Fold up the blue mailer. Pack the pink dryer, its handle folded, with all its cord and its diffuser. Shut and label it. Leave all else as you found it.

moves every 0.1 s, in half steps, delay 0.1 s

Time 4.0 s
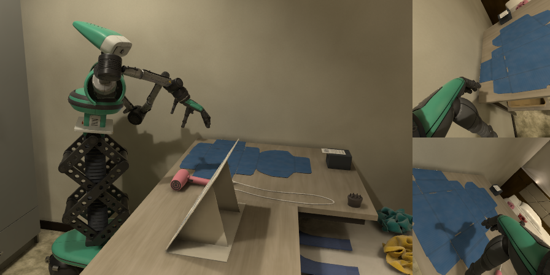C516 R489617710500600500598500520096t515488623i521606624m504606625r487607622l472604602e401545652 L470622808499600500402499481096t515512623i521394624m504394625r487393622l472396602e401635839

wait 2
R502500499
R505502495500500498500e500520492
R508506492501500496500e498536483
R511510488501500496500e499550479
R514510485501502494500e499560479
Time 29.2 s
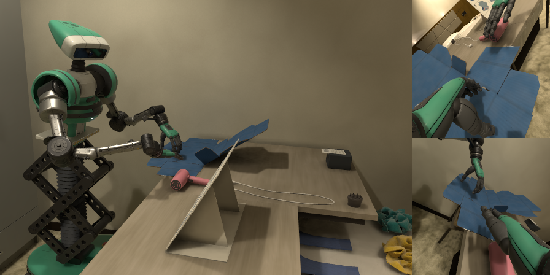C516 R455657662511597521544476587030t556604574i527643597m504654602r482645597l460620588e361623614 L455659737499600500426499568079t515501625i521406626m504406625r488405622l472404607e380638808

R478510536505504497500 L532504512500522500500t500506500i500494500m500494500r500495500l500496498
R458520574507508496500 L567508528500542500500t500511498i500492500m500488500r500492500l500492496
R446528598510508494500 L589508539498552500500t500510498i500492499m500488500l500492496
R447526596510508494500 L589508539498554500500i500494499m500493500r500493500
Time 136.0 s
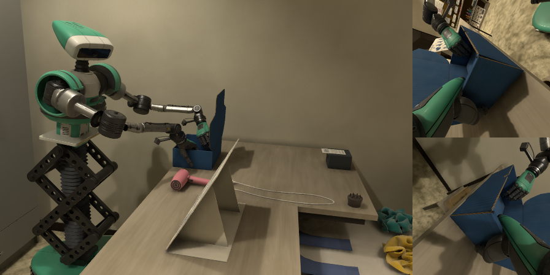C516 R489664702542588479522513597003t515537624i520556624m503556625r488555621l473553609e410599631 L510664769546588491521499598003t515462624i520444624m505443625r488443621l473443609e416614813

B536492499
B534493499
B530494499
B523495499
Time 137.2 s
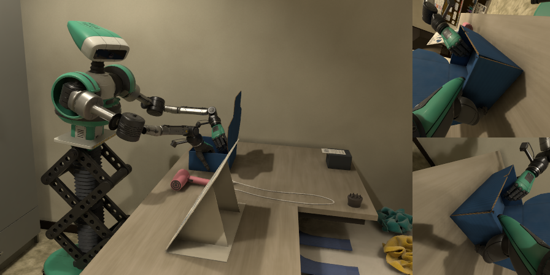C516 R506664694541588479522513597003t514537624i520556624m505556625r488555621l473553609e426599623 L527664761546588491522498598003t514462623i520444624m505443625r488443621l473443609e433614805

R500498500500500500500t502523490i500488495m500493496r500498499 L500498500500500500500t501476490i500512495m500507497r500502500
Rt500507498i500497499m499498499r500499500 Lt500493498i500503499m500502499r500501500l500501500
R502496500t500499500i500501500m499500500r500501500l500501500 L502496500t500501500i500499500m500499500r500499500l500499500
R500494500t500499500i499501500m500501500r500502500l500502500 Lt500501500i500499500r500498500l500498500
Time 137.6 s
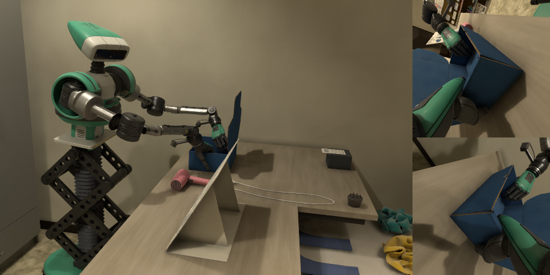C516 R506664694541589479522513597007t514535624i520558625m504557625r487556622l473553609e426599623 L527664761545589492522498598007t514464624i520442625m504442625r488442621l473443609e433614805

Rt500499500i500502500m500502500r500502500l500503500 L500494502t500501500i500498500m500498500r500497500l500497500
R498490500t500499500i500502500m500503500r500503500l500503500 L496490501t500502500i500498500m500498500r500497500l500497500
R491464502505500497500t500494500i500507500m500507500r500508500l499508500 L485464500t500507500i500493500m500493500r500494500l500492500
R484434504510500494500t501487500i500513500m500512500r500512500l500513500 L475438502t500511500i500487500m500490500r500490500l499489500
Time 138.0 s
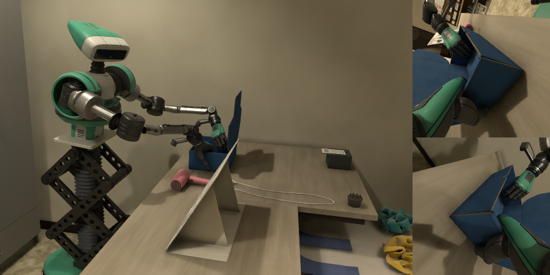C516 R505661695542588480522512597012t514533624i520560625m504560625r487559621l473557609e426598622 L526661761546589491522498598012t514467624i520439625m504439625r488438621l473439609e432613807

R478416505512500495500t501482500i500517501m500516500r500516500l500519500 L467420502i500490500m500492500r500492500l500491500
R476414504512500495500t500482500i501519501m500518500r500518500l499519501 L463420501t501505500i500496500l500494500
R475420500514504495500t500483500i501519500m500516500r500514501l500522500 L465426493497498503500
R476428490515510498500t500486500i500515500m500515500r500515500l500518498e479478460 L467436483496490509500
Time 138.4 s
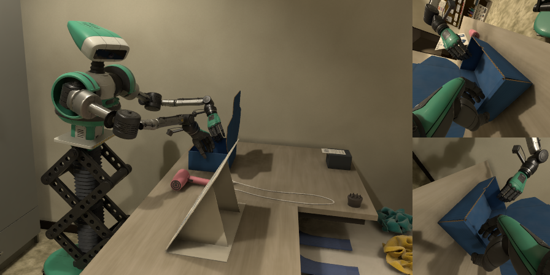C516 R501645696546588487523502597053t515513624i521582626m504580625r487579622l471582610e423594614 L519646761546589491521499598029t515475624i520431625m504431625r488431621l473429609e427607815

R472444472521524505500i500508500m500510500r500511500e471486453 L472448464494478523500
R466458454530538514500t500495500e458496446 L475462444493466535500
R461470443534546519500 L476472432489458543500
R462472439536548520500 L477474430489456545500
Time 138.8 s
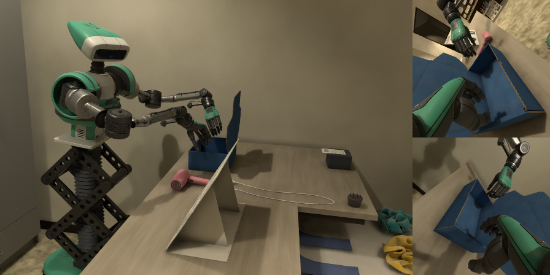C516 R494635688537593494545487588072t515503624i521591626m504590625r487590622l473589609e414592603 L513637752528596495499506600029t515475624i520431625m504431625r488430621l473429609e429605814

R460474438534548519500r500501500 L479476431489456545500
R460478438534548519500 L479480429490458541500
R463482437534548519500 L477486414493458527500
R465490435533548517500 L474490398497460512500
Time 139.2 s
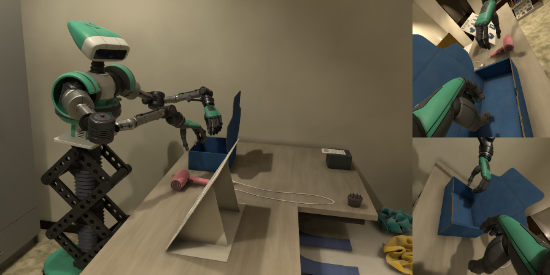C516 R484630675524597509576475560072t515503624i521591626m504590625r487591622l473589609e401594593 L507633734502600494465507593029t515475624i520431625m504431625r488430621l473429609e434607809

R465498435523550500500 L473494388500460502500
R464508437512554485500 L474498384499460498500
R466514440506556477500 L476500382499460498500
R470520441505556474500 L478502385498460500500
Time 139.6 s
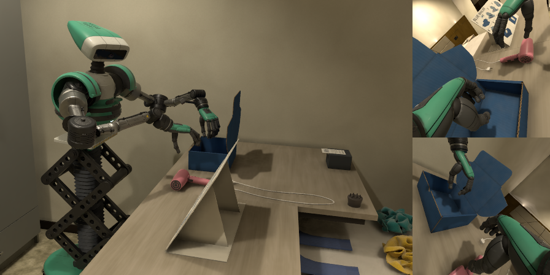C516 R478631664534593509589465530072t515503624i521590626m504590625r487591622l473589609e385597587 L502633714504600494443507582029t515475624i520431625m504431625r488430621l473429609e439611800

R472524439503556472500 L478502385500460500500
R472526439503556472500e459528500 L480504385500460500500
R474526440503556472500e470530505 L488510385496462501500
R475524444503552474500e481532510 L497522390491464502500
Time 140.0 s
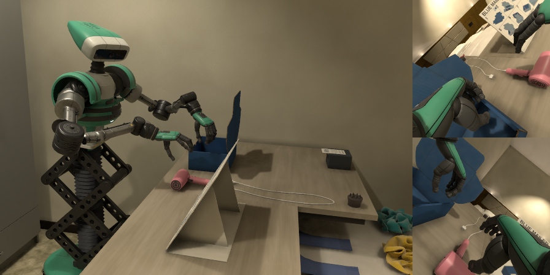C516 R473636649554584492583446490072t515503624i521590626m504590625r487591622l473589609e376602586 L498634688505600494421508561029t515475624i520431625m504431625r488430621l473429609e446617782

R482518466502534484500 L506534394488466505500
R493508488500514494500 L514542396484466506500
L521546396482466506500
R502502500 L519546404484468506500
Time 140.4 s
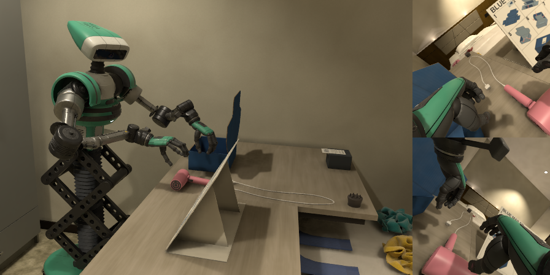C516 R471638646557581487579441481072t515503624i521590626m504590625r487591622l473589609e375606587 L500641669503599486410509543029t515475624i520431625m504431625r488430621l473429609e446621762

L510530437489480503500
L504514476
Le503498503
hold
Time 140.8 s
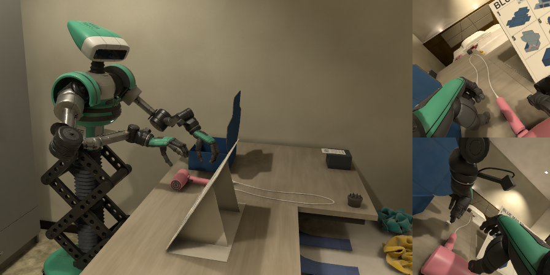C516 R471638646557581487579442482072t515503624i521590626m504590625r487591622l473589609e375606587 L501645660503598482407509534029t515475624i520431625m504431625r488430621l473429609e445622754

hold
hold
hold
hold
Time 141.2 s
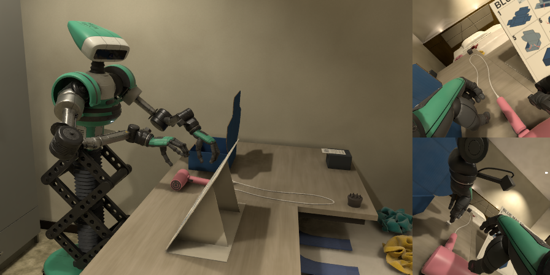C516 R471638646557581487579442482072t515503624i521590626m504590625r487591622l473589609e375606587 L502645660503598482407510534029t515475624i520431625m504431625r488430621l473429609e445621755

R500500498
hold
hold
R500500500
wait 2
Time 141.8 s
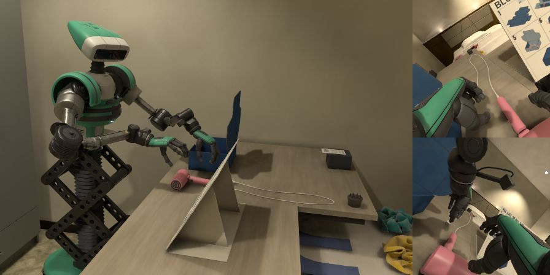C516 R472638646557581487579442482072t515503624i521590626m504590625r487591622l473589609e375606587 L502645660503598482407510534029t515475624i520431625m504431625r488430621l473429609e445621755

R499526504 L498524501t500496500i501503500m500505500r500504500l500505500
R499554506500502500500 L497550503498502500500
R499570506 L497566503t500496500
R499566504500502500500 L497564503498504500500t500496500i500503501m500505500r500504500l500505500
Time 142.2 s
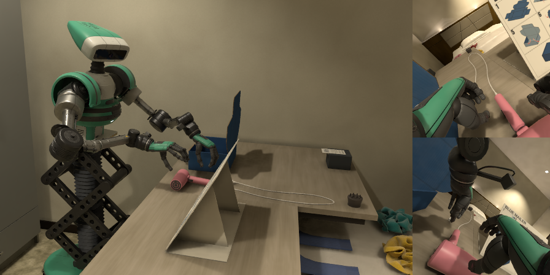C516 R472647647557581486579442481072t515503624i521590626m504590625r487591622l473589609e375610589 L501653661503598481407510535022t515472624i521434625m504436625r488434621l473433609e443624756

R497560503500502500500 L496554501m500505500r500504501l500505500
R497550503 L498544500t500497500i500504500
R500538502 L499538498t500497500i500506500m500505500r500504500l500505500
R500526500 L499536498t500496500i500506500m500505500r500506500l500505500
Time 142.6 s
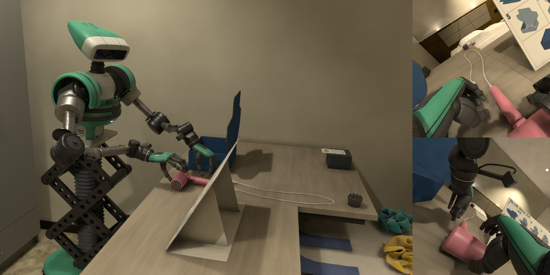C516 R471657647557581486579442480072t515503624i521590626m504590625r487591622l473589609e374614592 L501663661503598481407510536013t515468624i521438625m504441625r488438622l473438609e441627757

R500514500 L500522498i500505500m500505500l500505500
L500508500t500496500i500506500m500505500r500505500l500505500
Lt500496500i500506500m500505500r500506500l500505500
Lt499496500i500506500r500506500
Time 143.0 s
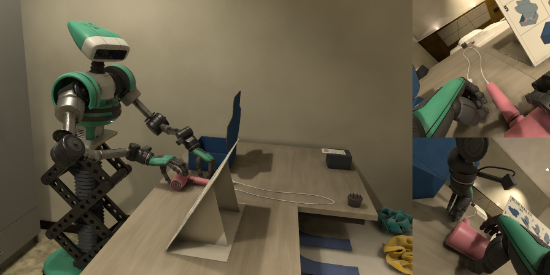C516 R471659647556581486579442480072t515503624i521590626m504590625r487591622l473589609e374615592 L501666661503598480407510536001t516463624i521446626m504448625r488446622l473446609e440628756

Lt499496500i500505499
Lt500496500
Lt500496500
L500498500t501496498i499503499m500501499
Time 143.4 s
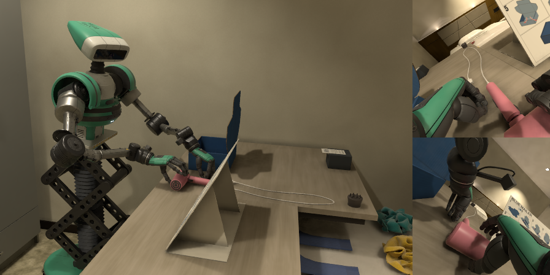C516 R471659647556581486579442480072t515503624i521590626m504590625r487591622l473589609e374615592 L501666661503598481407510536000t515459624i521449625m504450625r488449622l473447609e440628756

Lt502485494i499509497m500504498
Lt502482492i499511495m500505497
L498498500t501491497i499506498m500502499
Lt501499500i499502499m500500501
Lt501500500m500500501
Rt500506500i500496500m500494500r500495500l499496500
Rt500512500i500490500m500489500r500489500l499490500 Lm500501499
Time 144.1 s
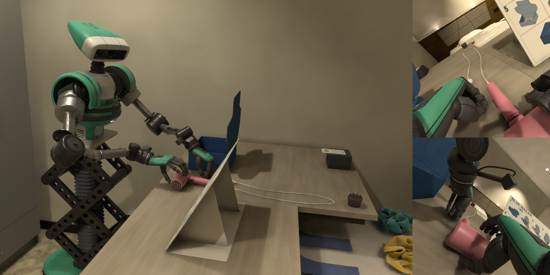C516 R471659647556581486579442480072t515503624i521590626m504590625r487591622l473589609e374615592 L500666661503598480407510536000t515459624i521449625m504450625r488449622l473447609e440628756

Rt500512500i500489500m500488500r500488500
Rt500511500i500489500m500488500r500488500
Rt500498500i500489500m500495500r500494500l500494499
Ri500495500m500500499r500495500l500495500
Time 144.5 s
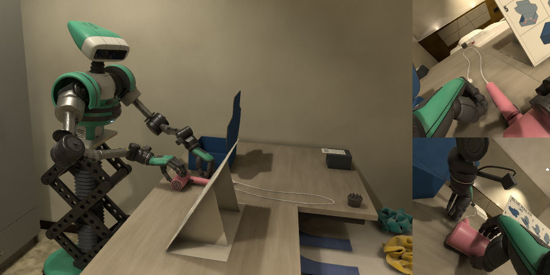C516 R471659647556581486579442480050t515513625i521579626m504578626r487577622l472579609e374615592 L500666661503598480407510536000t515459624i521449625m504451625r488449622l473447609e440628756

Rt501513499i500495499m500497499r500497500l500497500
Rt502530494i500490497m500493498
Rt503539490i499482495m500490498
Ri499480495r501493498
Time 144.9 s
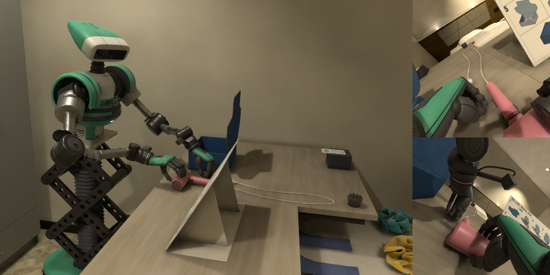C516 R471659647556581486579442480047t515515624i521577625m504577625r487575622l472575609e374615592 L500666661503598480407510536000t515459624i521449625m504451625r488449622l473447609e440628756

Rt503536490i499477495m500486497l500497500
Ri500477495
R500500500r500494499 L499500496
Rt502536490m501488497 L497500487
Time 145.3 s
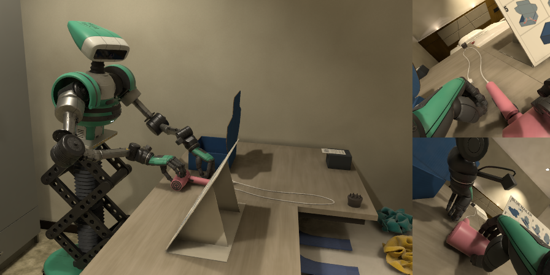C516 R471659647556581486579442480046t515515624i521576625m503576625r488573621l472572609e374615592 L500666660503598480407510536000t515459624i521449625m504451625r488449622l473447609e440628756

Rt502534491i500480496r500496500 L498500475500506502500
Rt502533492i500481496m501489497 L503500466501520504500
Rt501531492 L504498460501534504500e524472479
Rt500530493i499482496e504496499 L502496459501546502500
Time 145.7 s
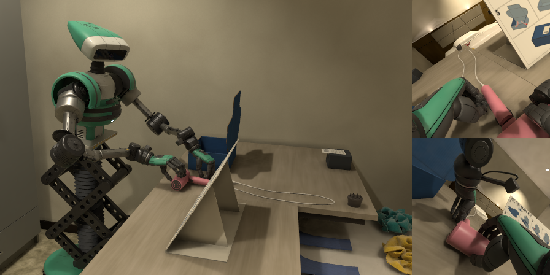C516 R471659647557581485579442480046t517515625i521576626m504576625r488573621l472572609e374615592 L500666654499598481412508547000t515459624i521449625m504451625r488449622l473447609e442625752

Rm500490498 L496496458501550502500
Rt497530493m501491498 L491496456501552502500
Rt497530493r500496499 L486498459501552502500
L482496464501552502500
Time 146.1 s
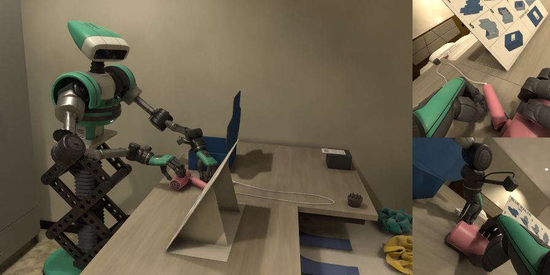C516 R471659647557581485579442480046t517514625i520576625m504575625r487572621l472572609e375614592 L498666645490598486438505578000t515459624i521449625m504451625r488449622l473447609e446618746

Rt497529493 L477498467501552502500
L474498471501552502500e509466457
L470498472502552500500e511458457
Rt496529493r501496499 L469498477502552499500e509456457
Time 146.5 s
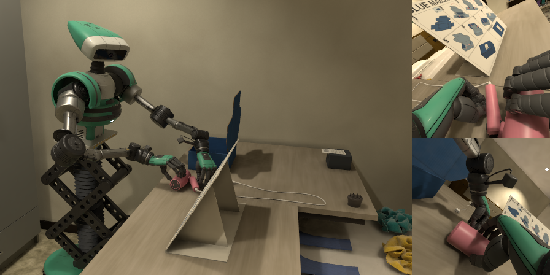C516 R471659647556581486579442480046t517514625i520576625m504575625r487572621l472572609e375614592 L493666640485598492470503595000t515459624i521449625m504451625r488449622l473447609e448611737

L470498482504542499500e506464462
L474498489504528501500t502485494i499509496m500503498e502476476
L479500495504518501500t504473487i498516493m500506496e502486486
L480500497504514499500t505468483i498518491m501508495e500488492
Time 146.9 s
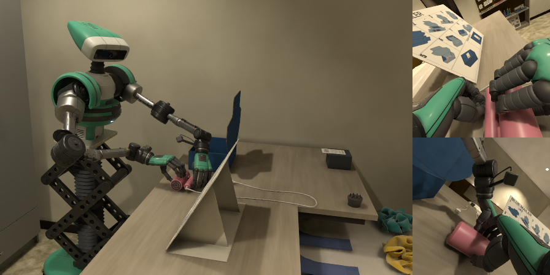C516 R471659647556581486579442480047t514514624i521576625m504576625r488573621l472572609e375614592 L489666638484599497487501599000t514456623i522449625m504451624r488449622l473447609e449606732

L480500497504512499500t505474487i498517493m501507497
Rt498533492r500497500 Lt505475486i496518491m501507496
Lt505474485i497520490m500508496
Rt497535492
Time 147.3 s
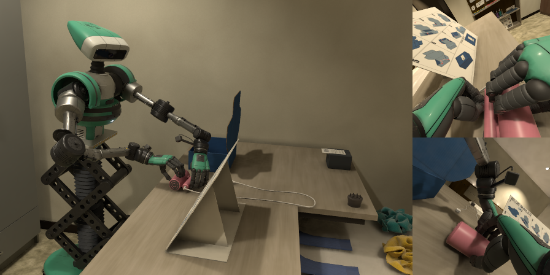C516 R471659648556582486579442479046t516513624i520575625m504574625r488572621l472572609e375614592 L487666638485599500492499600000t514452621i521448626m504451624r488449622l473447609e448605730

Li498521490
L494500499500500502500
L510496501497492503500
L528490503495484503500e510488509
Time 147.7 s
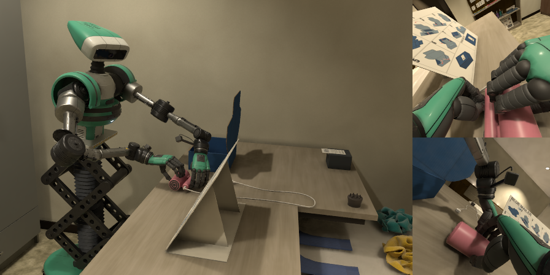C516 R471659647556582486579442479046t515513624i520575625m504574625r488572621l472572609e375614592 L488666638484599499491500600000t514451621i522449626m504451624r488449622l473447609e448604730

L540462506494480500500e522476518
Rt499533492i500484497m500490497r500495499 L543434509496482499500e525464523
L539408510498486501500e525460523
R500500500t502532493 L533404515500486500500t504481490i497516493m501506497e526460527
